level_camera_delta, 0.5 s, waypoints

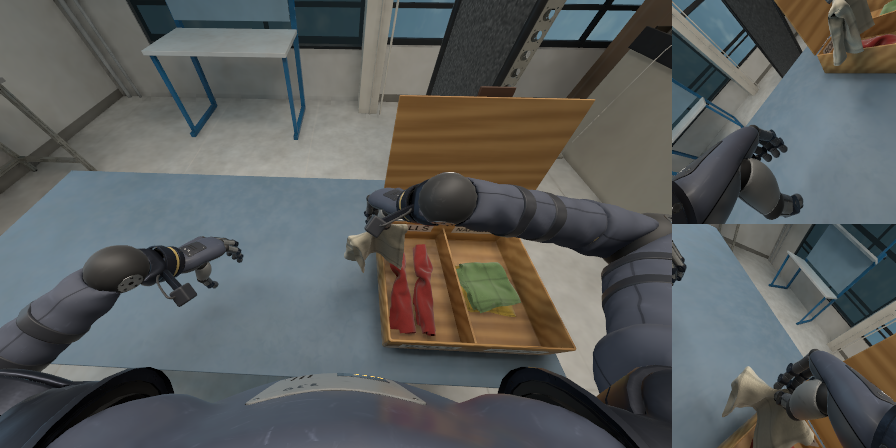R 95 428 298, 0 100 0, -44 0 90, 0, tips 17 45 123, 23 57 126, 4 51 124, -13 48 121, -28 50 110. L -270 513 229, 0 100 0, -47 0 -88, 62, tips 15 -8 124, 21 -85 125, 4 -86 125, -13 -86 122, -27 -89 109. Base. Head 0 54. Camera 716, 0 81 58, 100 0 0

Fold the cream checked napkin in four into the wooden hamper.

R501500500500501500500t501520491i497484494m500495497r500500500l500500500 L501500500500500500501t500500500i500500500m500500500r500500500l500501500 B500500342 E500500
